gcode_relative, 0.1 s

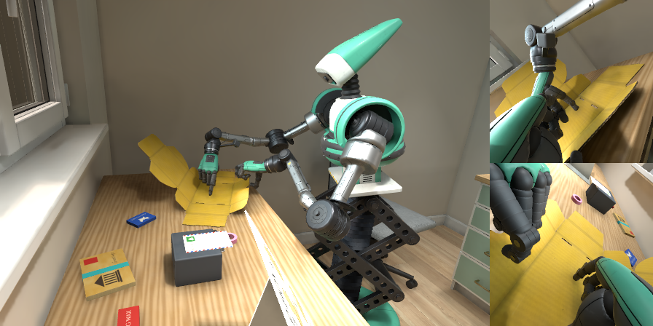R 558 -29 16, 0 -1 -100, 0 100 -1, 55, tips 13 0 125, 13 96 125, 6 44 68, -9 41 60, -21 40 55. L 430 -37 42, 39 -15 -91, -85 31 -42, 28, tips 17 -17 107, 16 -77 107, 6 -44 74, -9 -41 66, -21 -39 59. Base. Camera 408 1104 495, 2 -95 -31, -100 -3 5

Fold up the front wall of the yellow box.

T1 G91 G1 X0.0 Y0.0 Z0.0 A0.0 B0.0 C0.0 S50.3
T1 M100 (thumb) 0.7 3.0 0.4
T1 M100 (index) 0.7 -3.1 0.9
T1 M100 (middle) 0.0 -0.1 -1.0
T2 G91 G1 X7.1 Y0.0 Z4.6 A0.6 B1.3 C0.1 S24.5
